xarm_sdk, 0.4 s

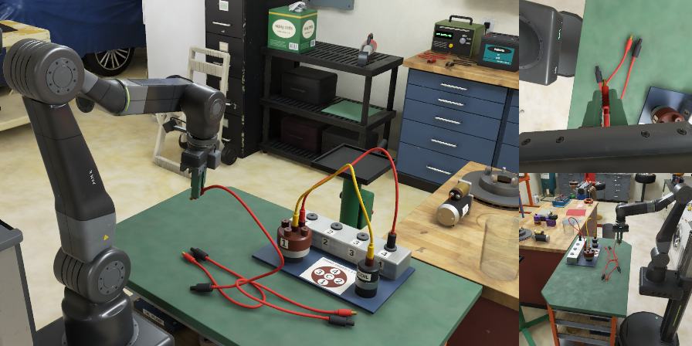R 352 -23 276, -1 11 -99, 95 31 2, 9. Base. Camera -503 -879 904, 71 56 -43, 63 -78 2
arm.set_servo_cartesian([351.9, -22.6, 276.4, 178.6, -6.5, 108.0])
arm.set_gripper_position(70)
base.move(0.0, 0.0, 0.0)

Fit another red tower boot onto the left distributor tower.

arm.set_servo_cartesian([377.3, -10.3, 356.3, 179.6, 10.2, 111.4])
arm.set_gripper_position(0)
